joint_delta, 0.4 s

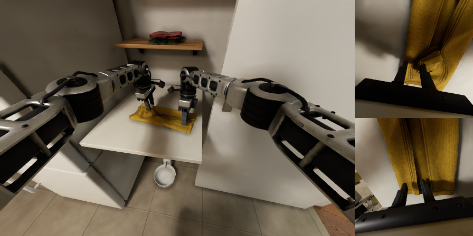R joints 87 -4 -95 32 -79 92 -39, 552 -21 891, -18 5 -98, 95 -26 -19, 34. L joints 89 5 -101 20 -80 76 -91, 664 167 900, 16 -4 -99, -95 26 -16, 32. Torso joints 384. Base. Camera 125 2 1267, 76 2 -65, 3 -100 0

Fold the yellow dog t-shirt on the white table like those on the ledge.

R549587499695477466606504 L545549501599496513549500 B500500500
